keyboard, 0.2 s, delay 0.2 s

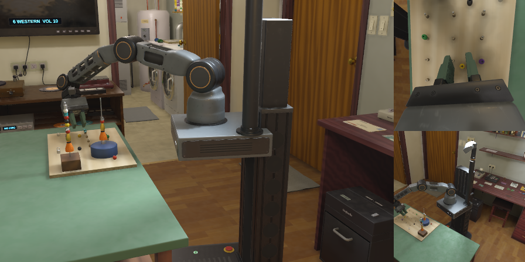R -470 444 1556, 33 75 -58, -87 0 -50, 27. Base. Camera 516, 0 29 96, 100 0 0

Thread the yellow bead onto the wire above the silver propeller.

> f15 s1
